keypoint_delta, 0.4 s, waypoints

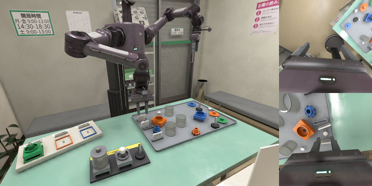R 0 368 673, 0 100 0, -97 0 -25, 35. L 433 76 1105, 0 100 0, -53 0 -85, 110. Base. Camera 452, -2 35 94, 100 5 0

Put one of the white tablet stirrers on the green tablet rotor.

R499544500500501501500501501 L500500500500500500500500500 B500500500
